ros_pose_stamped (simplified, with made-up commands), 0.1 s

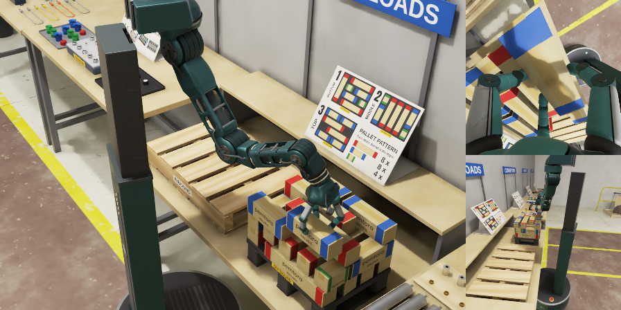R 359 -434 353, -2 0 -100, -72 69 1, 62, tips 0 -34 151, 44 26 153, -29 17 151. Base. Camera -315 -1627 1520, 27 78 -56, 95 -33 -1
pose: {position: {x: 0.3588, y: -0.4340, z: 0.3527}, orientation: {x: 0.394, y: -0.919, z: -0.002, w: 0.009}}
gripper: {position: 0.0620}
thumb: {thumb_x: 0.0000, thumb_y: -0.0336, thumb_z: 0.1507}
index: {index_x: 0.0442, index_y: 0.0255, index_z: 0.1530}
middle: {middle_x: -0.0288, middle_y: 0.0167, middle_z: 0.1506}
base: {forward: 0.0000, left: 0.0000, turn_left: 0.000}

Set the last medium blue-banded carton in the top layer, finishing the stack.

pose: {position: {x: 0.3588, y: -0.4335, z: 0.3511}, orientation: {x: 0.394, y: -0.919, z: -0.001, w: 0.009}}
gripper: {position: 0.0474}
thumb: {thumb_x: 0.0000, thumb_y: -0.0229, thumb_z: 0.1470}
index: {index_x: 0.0137, index_y: 0.0077, index_z: 0.1445}
middle: {middle_x: -0.0134, middle_y: 0.0073, middle_z: 0.1444}
base: {forward: 0.0000, left: 0.0000, turn_left: -0.001}
